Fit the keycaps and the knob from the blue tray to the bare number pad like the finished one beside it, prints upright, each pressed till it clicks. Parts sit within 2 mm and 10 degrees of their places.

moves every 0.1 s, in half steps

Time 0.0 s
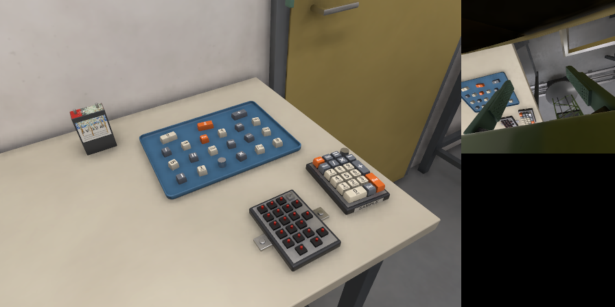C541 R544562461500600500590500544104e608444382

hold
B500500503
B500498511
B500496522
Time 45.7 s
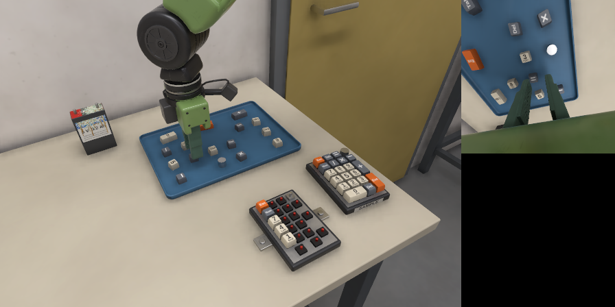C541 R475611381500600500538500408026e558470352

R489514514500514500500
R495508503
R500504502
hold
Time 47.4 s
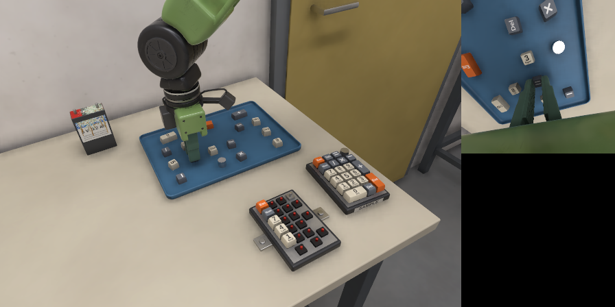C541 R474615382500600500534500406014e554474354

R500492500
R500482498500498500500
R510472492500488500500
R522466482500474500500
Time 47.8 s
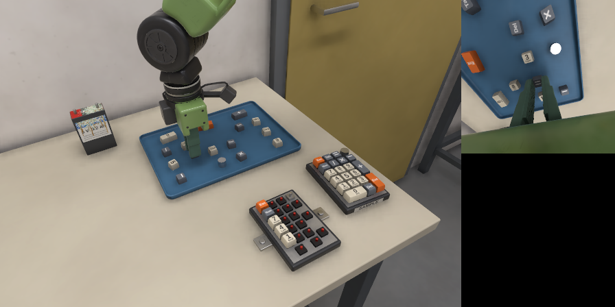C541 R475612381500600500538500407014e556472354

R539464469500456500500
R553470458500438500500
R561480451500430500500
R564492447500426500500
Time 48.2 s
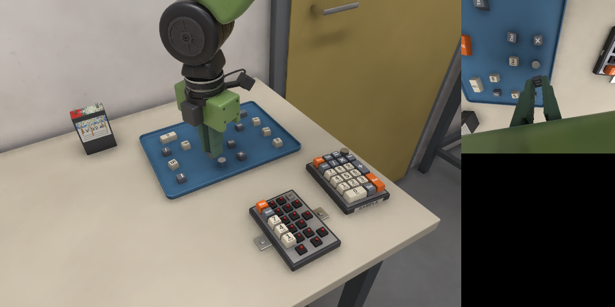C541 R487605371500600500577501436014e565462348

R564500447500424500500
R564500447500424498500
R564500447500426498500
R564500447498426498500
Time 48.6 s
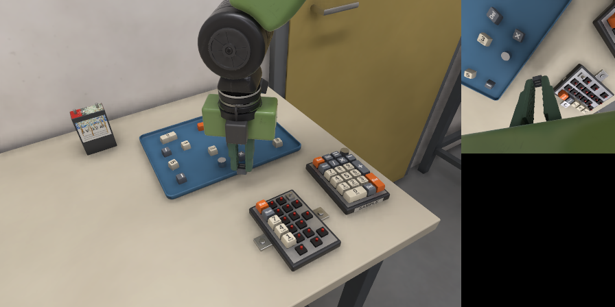C541 R501606360500600501599500487014e573455341

R564502447498424500500
R561504451500426500500
R551506459500440500500
R539508469500456498500
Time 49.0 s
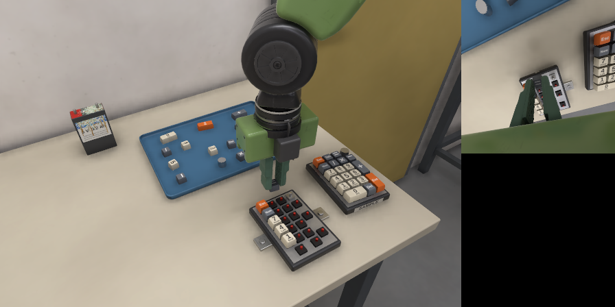C541 R513606350499600500593501536014e579450335

R524510482500472498500
R510506490498486500500
R503502496
R500500500500500500500
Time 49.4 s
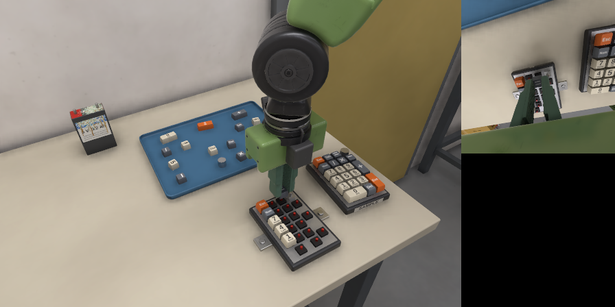C541 R515608348500600500589500545014e580449334

hold
hold
hold
R500508500
R500514500500498500500
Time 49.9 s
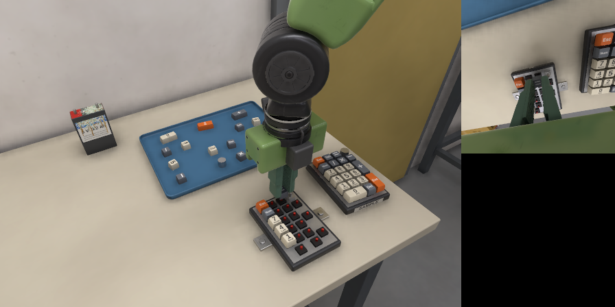C541 R515609348500600500589500545014e579450334

R500516500
R500516500
R500516500
R500520500
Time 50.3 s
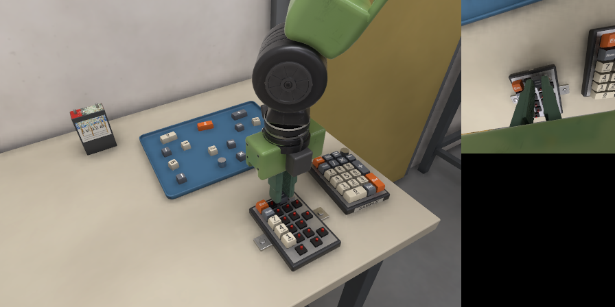C541 R515611348500600500589500546014e577451335

R500522500
R500528500
R500536500
R500544500
hold
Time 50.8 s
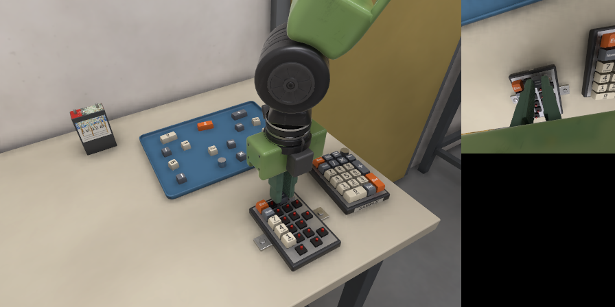C541 R515611348499600500589501546014e577451335

hold
hold
R500522500
R500504500500500498510
R500500500500500498508
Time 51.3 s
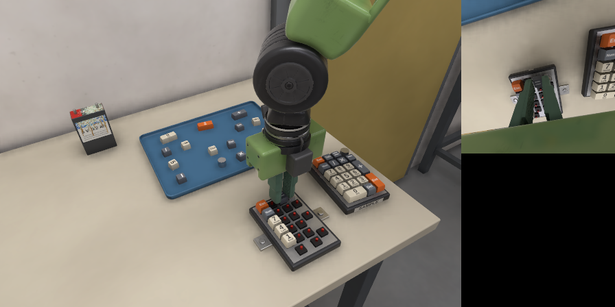C541 R515611348500600500589500546020e577451335

hold
hold
R500498500
R500490500
R498482502500500500504
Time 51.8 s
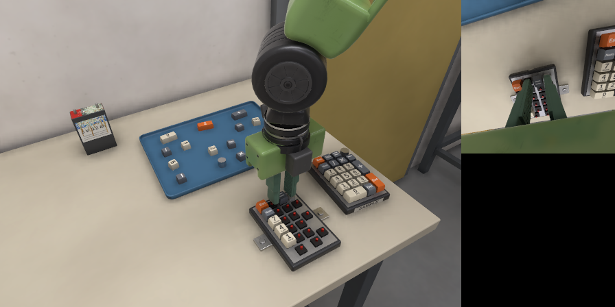C541 R515610348500600500589500546022e578451334

R493480513
R486486528500498500500
R476494548500494500500
R469500563500492500500
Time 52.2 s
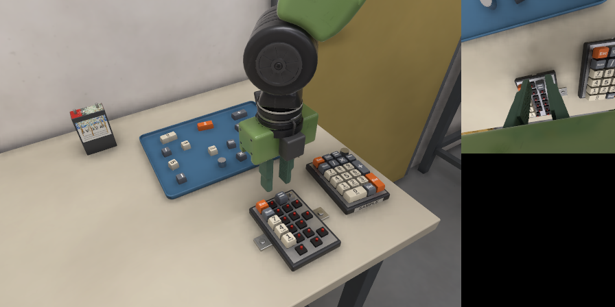C541 R512607354500600500588500547026e578451337

R465502573500492500500
R462500576500490502500
R462504578500490500500
R462510576500492500500
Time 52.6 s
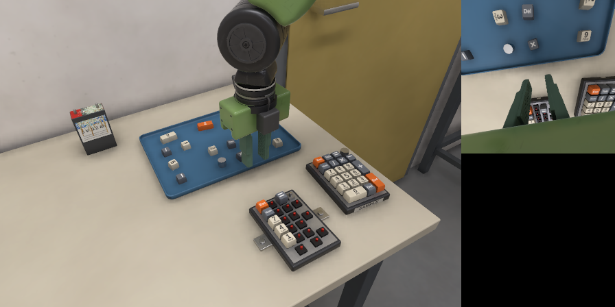C541 R504607370500600500584500554026e574455347

R469516561500494500500
R479518545502494500500
R487518526
R493514513
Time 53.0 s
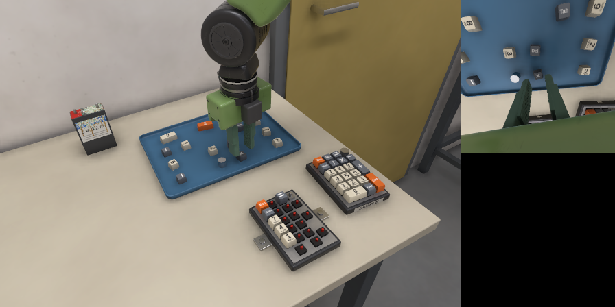C541 R499611381500600500582500557026e570460353

R497508505
hold
hold
hold
hold
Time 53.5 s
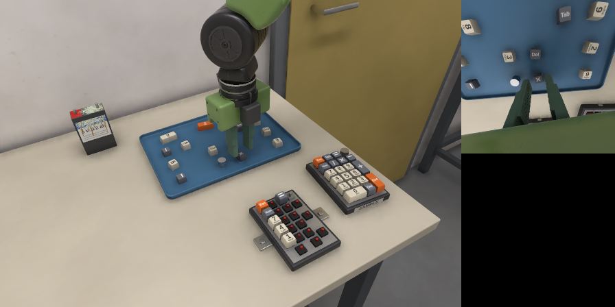C541 R499612381500600500582500557026e569461354

R500512500
R500524500
R500520500
hold
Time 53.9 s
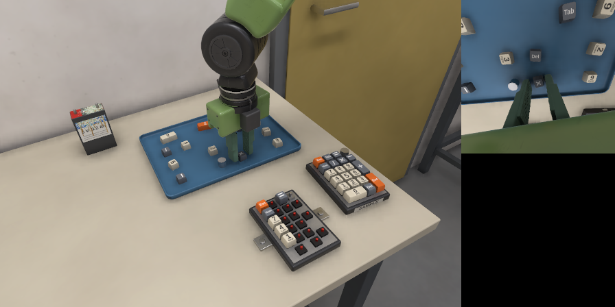C541 R499615381500600500582500557026e567463355

hold
R500502500498500500474
hold
R500500500500500500500
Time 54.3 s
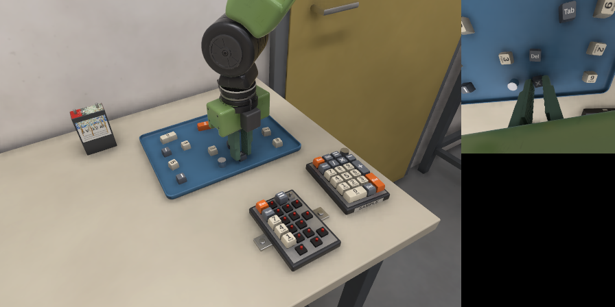C541 R499615381500600500582500557016e567463355

R500500500
hold
hold
R500496500
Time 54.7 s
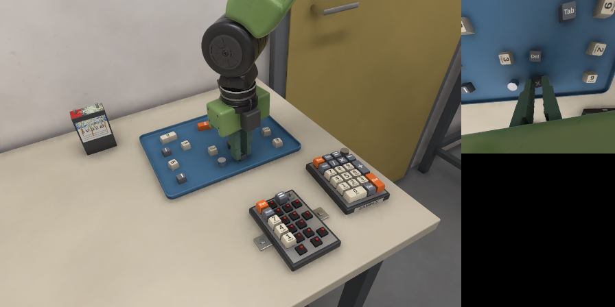C541 R499615381500600500582500557015e567463355

R500486500
R504476493
R510468480500502500500
R520466459500504500500
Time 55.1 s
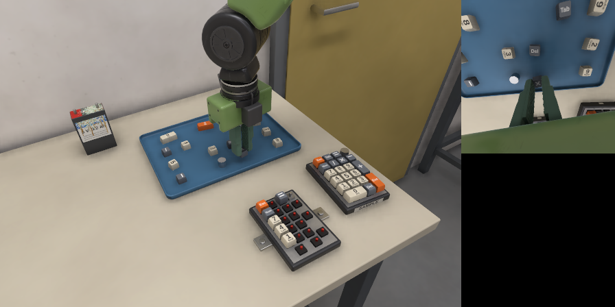C541 R499612380500600500582500557015e570460353

R531466435500506500500
R538474420500508500500
R544488415500510500500
R544500415498510500500
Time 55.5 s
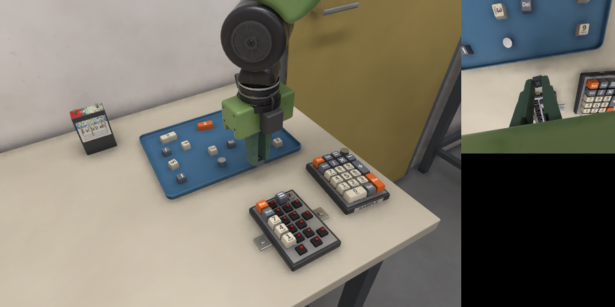C541 R507606364500600501586500551015e577452342

R544502413498510500500
R538504422500508500500
R531508439500506500500
R520510459
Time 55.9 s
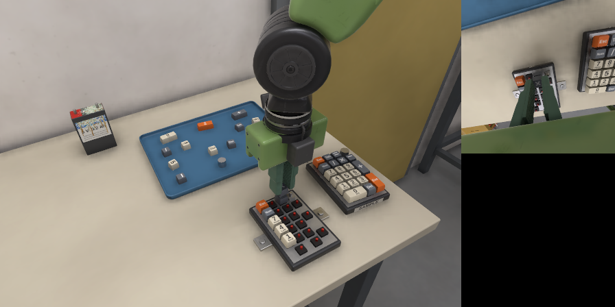C541 R516607347499600501589500546015e581449333

R511506478498502500500
R504504489
hold
hold
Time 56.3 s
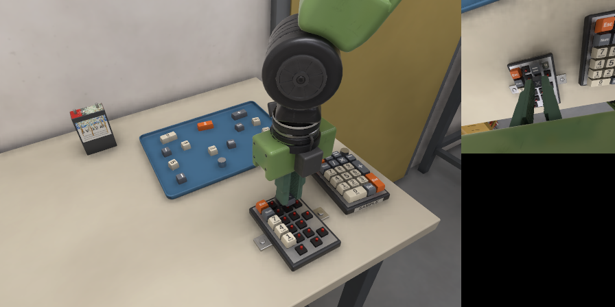C541 R517608344500600500589500545015e581448332

hold
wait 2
R500508500500502500500
R500516500
R500518500
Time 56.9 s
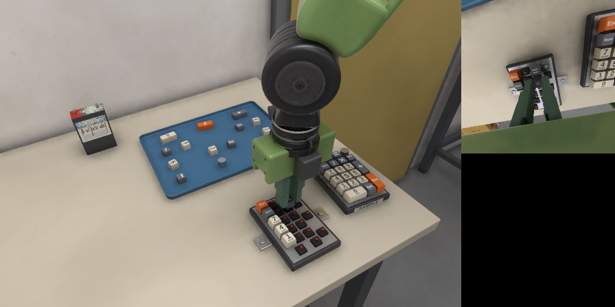C541 R517610344500600500590500544015e580449332

R500514500
R500514500
R500518500
R500522500
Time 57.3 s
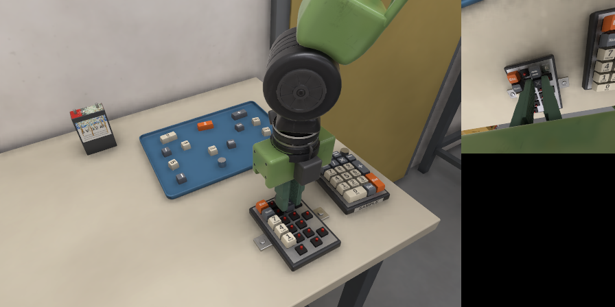C541 R517611344499600500589501545015e578450332

R500528500
R500536500500500498500
R500544500
hold
hold
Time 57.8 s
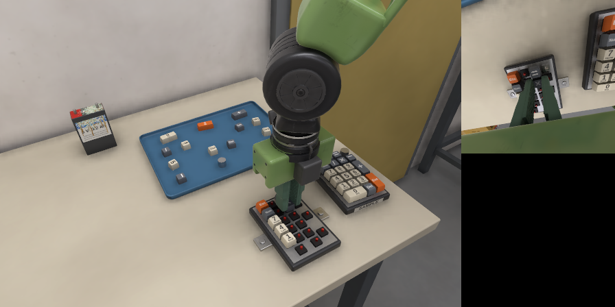C541 R517611344499600500589501545014e577450332

hold
R500522500
R500504500500500498510
R500500500500500500508
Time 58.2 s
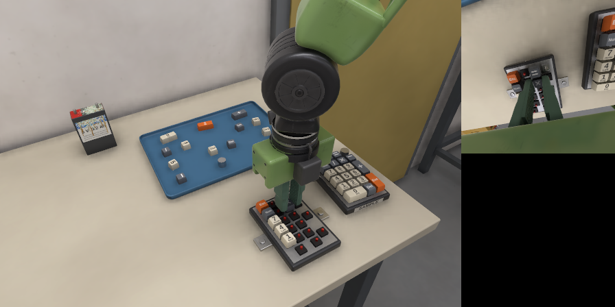C541 R517611344500600500589500545022e578450332

hold
hold
R500496500
R500490500
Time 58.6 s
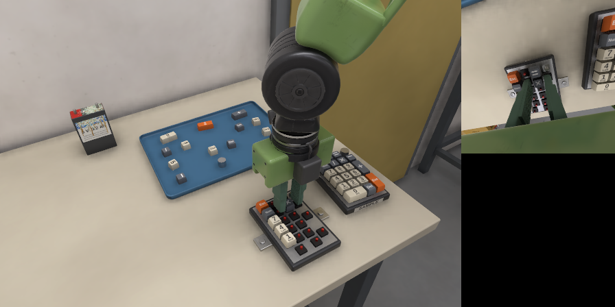C541 R517611344500600500590500545023e578450332

R501482504500500500503
R500482518
R501486537500502500500
R501492566500504500500
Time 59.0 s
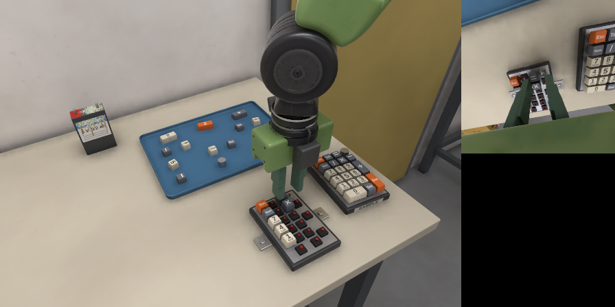C541 R517608348500600500590500544026e581449334

R502496590500506500500
R503500607500506500500
R503502609500504500500
R503506609500504500500
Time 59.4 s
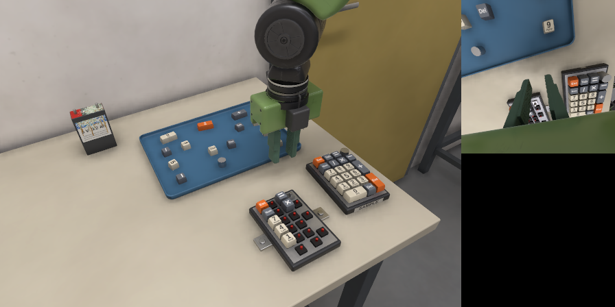C541 R518607372500600499592501540026e582450347

R503510607502506498500
R503514588
R502518564502504500500
R500520539
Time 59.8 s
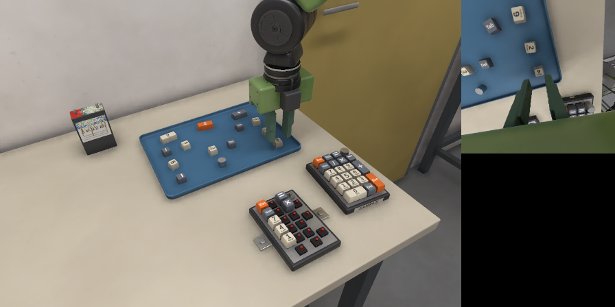C541 R519611389500600500593500537026e581454358

R500516520
hold
hold
R500500500
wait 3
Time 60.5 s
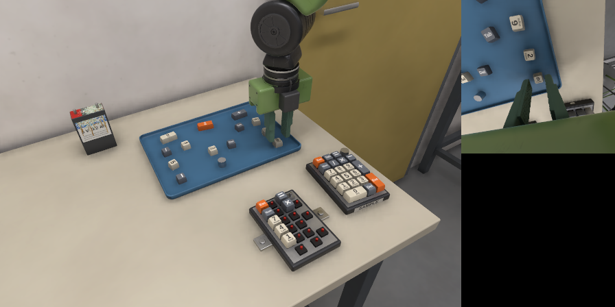C541 R519612391500600500593500537026e580455360

R500512500
R500524500
R500520500
hold
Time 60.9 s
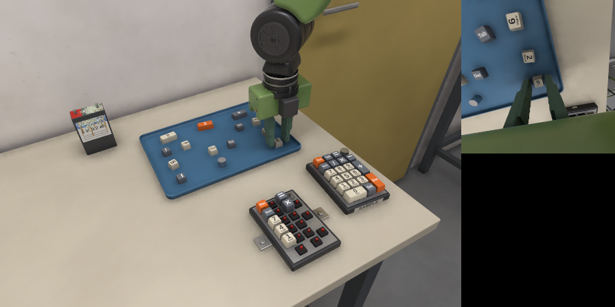C541 R518615391500600500593500537026e578457361

hold
R500502500500500500474
hold
hold
